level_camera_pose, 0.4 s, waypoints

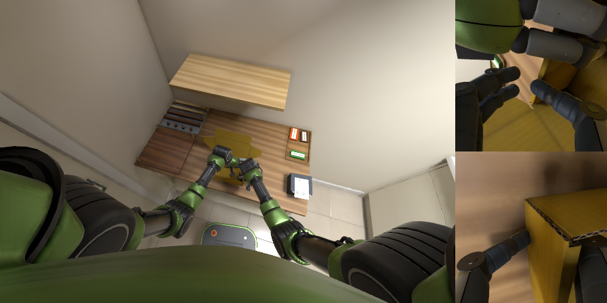R 100 960 338, -29 94 16, -92 -32 21, 3, tips 0 -8 142, 12 13 145, -12 12 145. L 108 885 396, 79 60 8, -61 79 7, 11, tips 0 8 140, 12 -20 146, -12 -21 147. Base. Head 8 61. Camera 982, 0 87 48, 100 0 0
R525740335471594516408468521003t500500500i500500500m500500500 L527721349579560508439579507011t500500500i500500500m500500500 B500500500 E500500

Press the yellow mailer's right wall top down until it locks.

R525739335470594516408467521004t500498500i500501500m500501500 L527725348579561508438579506059t500547507
